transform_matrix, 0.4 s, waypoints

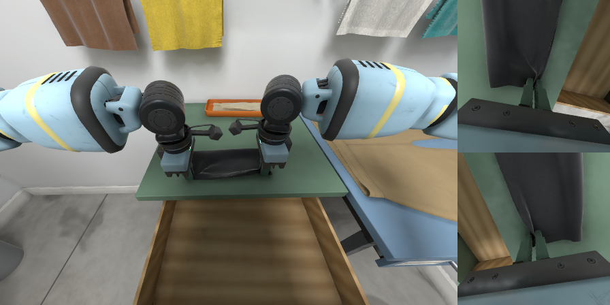R 510 -99 815, 0 -1 -100, 100 2 0, 9. L 497 109 815, 8 -1 -100, -100 -1 -8, 6. Base. Head 0 45. Camera 241 0 1154, 71 0 -71, 0 -100 0
right matrix: -0.024 1.000 0.004 0.510 1.000 0.024 -0.006 -0.099 -0.006 0.004 -1.000 0.815; gripper: 0.009
left matrix: 0.007 -0.997 0.080 0.497 -1.000 -0.008 -0.010 0.109 0.011 -0.080 -0.997 0.815; gripper: 0.006
base: 0.000 0.000 0.000
head: -0.002 0.785

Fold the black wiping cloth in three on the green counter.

right matrix: -0.015 1.000 -0.005 0.512 1.000 0.015 -0.006 -0.099 -0.006 -0.005 -1.000 0.822; gripper: 0.007
left matrix: -0.001 -0.998 0.056 0.501 -1.000 0.001 -0.004 0.107 0.004 -0.056 -0.998 0.821; gripper: 0.007
head: -0.003 0.783
